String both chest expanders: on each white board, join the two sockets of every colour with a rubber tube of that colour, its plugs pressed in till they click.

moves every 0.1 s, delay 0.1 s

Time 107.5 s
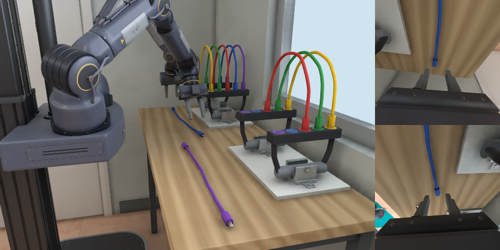C517 R509578524516590460595497532040e473477492 L479575611493590542402503478040e444455572

L502507500
L499499499501501500500
hold
L499499499500500500500
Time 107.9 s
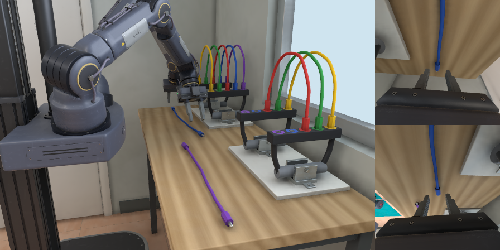C517 R509580524517587453594501535040e472481495 L481580612491587549402500481040e452460570

R500501498500500500487 L499500500500499500487
R504509490500499500500 L498508509
R508520479 L496518519500500501500
R508525479 L495524520
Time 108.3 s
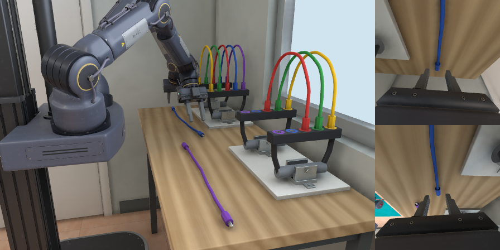C517 R509581523517587453593500536040e473481494 L481581613491587549402500481040e453461571

R505524486501500499500 L497523513
R502517493 L498516506
R500509497 L498508502
R499504498 L499503499
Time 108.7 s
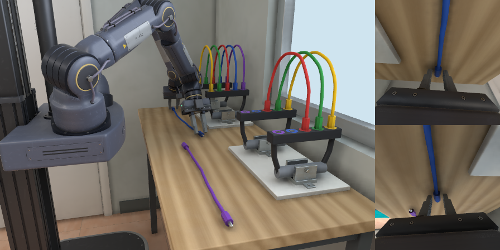C517 R512591516518587454593500536027e476484494 L480591620490587549402499481027e458468574

hold
R499500499500500500473 L499499499500500500473
hold
hold
